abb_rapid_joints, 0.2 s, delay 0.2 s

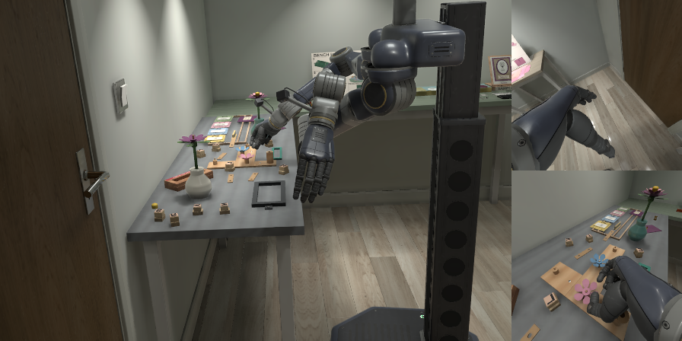R joints 63 86 -116 103 -154 63 -33, 547 -340 65, 50 21 -84, 39 -92 0, 11, tips 17 28 107, 17 65 108, 6 43 74, -10 40 66, -21 39 59. L joints -39 63 69 143 -73 -89 7, 283 384 189, 30 -2 -96, 9 -99 4, 96, tips 15 12 123, 21 -106 124, 4 -106 125, -13 -107 122, -28 -104 102. Torso joints 523. Base. Camera 152 1458 589, 20 -93 -32, -98 -19 -6
T_ROB_R: MoveAbsJ [63.1,86.4,-116.4,103.4,-154.3,62.8,-32.9], vmax, fine, tool0;
T_ROB_R: g_MoveTo 10.9;
T_ROB_R: Set_thumb [17.4,28.3,106.5];
T_ROB_R: Set_index [17.5,65.1,108.0];
T_ROB_R: Set_middle [6.2,43.3,74.0];
T_ROB_R: Set_ring [-9.8,40.3,66.1];
T_ROB_R: Set_little [-21.5,39.2,59.4];
T_ROB_L: MoveAbsJ [-38.7,63.3,69.2,143.1,-73.1,-88.6,7.0], vmax, fine, tool0;
T_ROB_L: g_MoveTo 96.0;
T_ROB_L: Set_thumb [15.0,12.0,123.1];
T_ROB_L: Set_index [21.1,-105.6,124.2];
T_ROB_L: Set_middle [4.0,-106.2,125.3];
T_ROB_L: Set_ring [-12.6,-106.9,121.5];
T_ROB_L: Set_little [-28.1,-104.4,102.2];
Set_torso [522.9];
Set_base [0.0,0.0,0.0];

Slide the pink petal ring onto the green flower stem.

T_ROB_R: MoveAbsJ [63.0,86.0,-116.7,102.9,-154.7,62.6,-32.7], vmax, fine, tool0;
T_ROB_R: g_MoveTo 10.7;
T_ROB_R: Set_thumb [18.1,28.2,106.4];
T_ROB_R: Set_index [17.5,64.9,107.9];
T_ROB_R: Set_middle [6.2,43.4,73.7];
T_ROB_R: Set_ring [-9.8,40.4,65.9];
T_ROB_R: Set_little [-21.0,39.0,59.4];
